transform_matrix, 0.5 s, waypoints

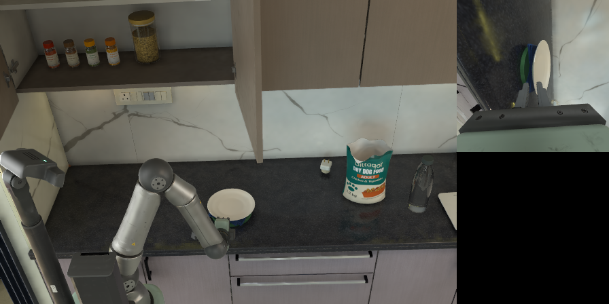R 336 -328 65, 89 -12 -44, 44 -5 90, 16. Camera -1010 -435 1452, 79 5 -61, 2 -100 -5
matrix: 0.128 0.437 0.891 0.336 0.992 -0.055 -0.115 -0.328 -0.001 0.898 -0.440 0.065; gripper: 0.016

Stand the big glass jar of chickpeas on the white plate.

matrix: 0.128 0.437 0.890 0.336 0.992 -0.055 -0.115 -0.328 -0.001 0.898 -0.440 0.099
